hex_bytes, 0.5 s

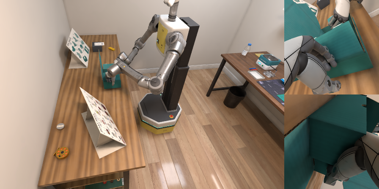R -294 976 1332, -87 45 -19, 20 -3 -98, 0, tips 18 41 122, 20 54 122, 7 49 68, -11 46 60. L -212 915 1099, -1 100 2, 49 2 -87, 31, tips 14 -23 134, 25 -71 134, 6 -71 133, -11 -78 131. Base. Camera 1022, 4 69 72, 100 -6 0

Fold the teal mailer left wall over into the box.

8007FB800800800800FFF8008008008008008008008008008008008007DE67592C7D2804B7893E8008008007FA7A381380F7C380C800800800800800800
